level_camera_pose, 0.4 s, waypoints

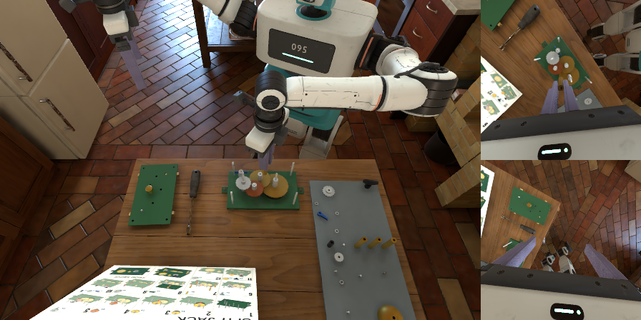R -302 455 625, 0 100 0, -30 0 95, 128. L 51 608 400, 1 100 0, 53 -1 85, 13. Base. Camera 812, -3 83 56, 100 3 0
R424614406500600500470500595128 L513652350501600500553499585013 B500500500

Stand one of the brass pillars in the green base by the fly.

L495650364500600500557500582000
